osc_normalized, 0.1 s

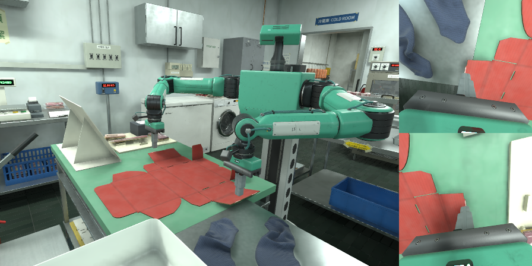R 569 -349 58, 1 0 -100, -17 -99 -1, 0. L 662 195 60, 0 0 -100, -17 -99 0, 0. Base. Camera 1260 537 427, -73 -63 -26, -66 75 4

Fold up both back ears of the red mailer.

[0.124, 0.083, -0.020, 0.000, 0.000, 0.000, 1.00, 0.088, -0.116, -0.019, 0.000, 0.000, 0.000, 1.00, 0.000, 0.000, 0.000]
